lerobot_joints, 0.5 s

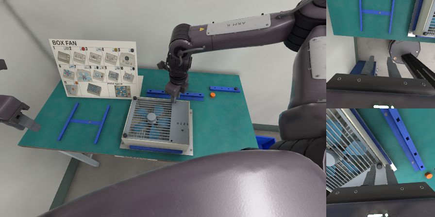R joints 105 43 -117 105 -71 6 -65, 468 -198 132, 0 0 -100, 58 -82 0, 25. L joints 149 58 -134 122 -83 27 -60, 398 284 297, 0 0 -100, -42 -91 0, 33. Torso joints 755. Base. Camera 122 -21 652, 50 -17 -85, -32 -95 0
{"right_j1.pos": 105.2, "right_j2.pos": 42.6, "right_j3.pos": -117.3, "right_j4.pos": 104.9, "right_j5.pos": -70.7, "right_j6.pos": 6.2, "right_j7.pos": -64.6, "right_grip.pos": 23, "left_j1.pos": 148.5, "left_j2.pos": 58.2, "left_j3.pos": -133.8, "left_j4.pos": 122.2, "left_j5.pos": -83.3, "left_j6.pos": 27.3, "left_j7.pos": -60.4, "left_grip.pos": 30, "t1.pos": 754.8, "forward.pos": 0.0, "left.pos": 0.0, "turn_left.pos": 0.0}

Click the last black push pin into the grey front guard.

{"right_j1.pos": 110.2, "right_j2.pos": 55.5, "right_j3.pos": -120.5, "right_j4.pos": 101.8, "right_j5.pos": -74.3, "right_j6.pos": 8.4, "right_j7.pos": -78.4, "right_grip.pos": 23, "left_j1.pos": 148.5, "left_j2.pos": 58.3, "left_j3.pos": -133.8, "left_j4.pos": 122.2, "left_j5.pos": -83.2, "left_j6.pos": 27.2, "left_j7.pos": -60.5, "left_grip.pos": 30, "t1.pos": 755.0, "forward.pos": -0.1, "left.pos": 0.2, "turn_left.pos": 0.0}
